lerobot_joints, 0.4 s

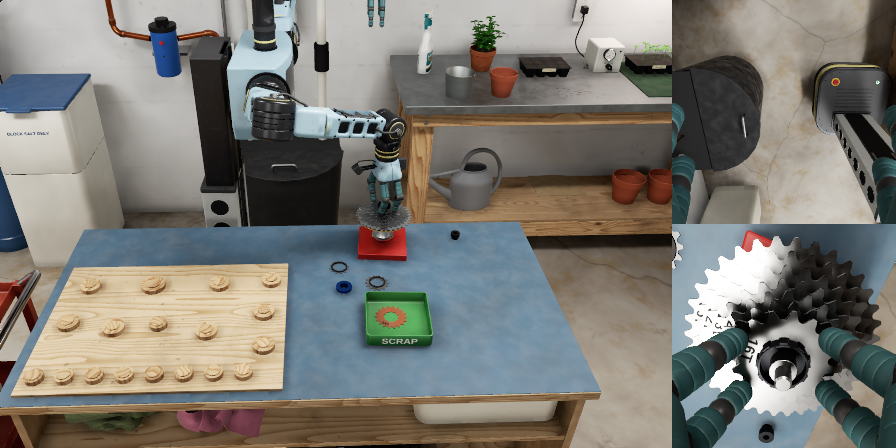R joints -15 109 8 121 103 -74 -77, 385 -357 147, 0 0 -100, -34 94 0, 40, tips 19 -28 131, 19 28 131, -19 28 131, -19 -29 131. L joints 5 134 7 92 134 -98 96, 383 422 397, 0 0 -100, 0 -100 0, 112, tips 19 66 131, 19 -66 131, -19 -66 131, -19 66 131. Torso joints 754. Base. Camera 277 -1733 1031, -1 82 -57, 100 1 0
{"right_j1.pos": -14.9, "right_j2.pos": 109.3, "right_j3.pos": 7.7, "right_j4.pos": 120.7, "right_j5.pos": 102.6, "right_j6.pos": -73.9, "right_j7.pos": -77.2, "right_grip.pos": 36, "right_thumb_x.pos": 18.8, "right_thumb_y.pos": -28.4, "right_thumb_z.pos": 130.8, "right_index_x.pos": 18.6, "right_index_y.pos": 27.8, "right_index_z.pos": 130.8, "right_middle_x.pos": -18.6, "right_middle_y.pos": 28.0, "right_middle_z.pos": 130.8, "right_ring_x.pos": -18.6, "right_ring_y.pos": -28.5, "right_ring_z.pos": 131.3, "left_j1.pos": 4.8, "left_j2.pos": 133.5, "left_j3.pos": 6.6, "left_j4.pos": 91.8, "left_j5.pos": 134.4, "left_j6.pos": -98.3, "left_j7.pos": 96.0, "left_grip.pos": 100, "left_thumb_x.pos": 18.6, "left_thumb_y.pos": 66.1, "left_thumb_z.pos": 131.1, "left_index_x.pos": 18.6, "left_index_y.pos": -66.1, "left_index_z.pos": 131.0, "left_middle_x.pos": -18.6, "left_middle_y.pos": -66.1, "left_middle_z.pos": 131.0, "left_ring_x.pos": -18.6, "left_ring_y.pos": 66.1, "left_ring_z.pos": 131.0, "t1.pos": 754.3, "forward.pos": 0.0, "left.pos": 0.0, "turn_left.pos": 0.0}

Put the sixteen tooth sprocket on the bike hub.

{"right_j1.pos": -15.2, "right_j2.pos": 109.3, "right_j3.pos": 7.7, "right_j4.pos": 120.7, "right_j5.pos": 102.4, "right_j6.pos": -73.5, "right_j7.pos": -77.2, "right_grip.pos": 22, "right_thumb_x.pos": 18.8, "right_thumb_y.pos": -25.4, "right_thumb_z.pos": 129.8, "right_index_x.pos": 18.6, "right_index_y.pos": 22.8, "right_index_z.pos": 129.7, "right_middle_x.pos": -18.6, "right_middle_y.pos": 22.9, "right_middle_z.pos": 129.7, "right_ring_x.pos": -18.6, "right_ring_y.pos": -22.5, "right_ring_z.pos": 129.3, "left_j1.pos": 4.9, "left_j2.pos": 133.5, "left_j3.pos": 6.6, "left_j4.pos": 91.9, "left_j5.pos": 134.3, "left_j6.pos": -98.3, "left_j7.pos": 96.0, "left_grip.pos": 100, "left_thumb_x.pos": 18.6, "left_thumb_y.pos": 66.1, "left_thumb_z.pos": 131.1, "left_index_x.pos": 18.6, "left_index_y.pos": -66.1, "left_index_z.pos": 131.0, "left_middle_x.pos": -18.6, "left_middle_y.pos": -66.1, "left_middle_z.pos": 131.0, "left_ring_x.pos": -18.6, "left_ring_y.pos": 66.1, "left_ring_z.pos": 131.0, "t1.pos": 754.3, "forward.pos": 0.0, "left.pos": 0.0, "turn_left.pos": 0.0}
